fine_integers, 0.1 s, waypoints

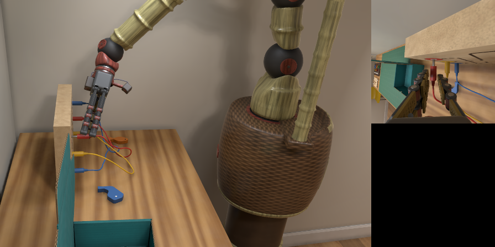R 611 278 197, 4 72 -69, 32 -67 -68, 20. Camera 302 1241 734, 2 -90 -44, -99 -8 10
61142,27754,19687,-23161,-3571,-2051,2016

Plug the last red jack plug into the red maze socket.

58211,27169,19352,-23421,-2678,-1659,2016
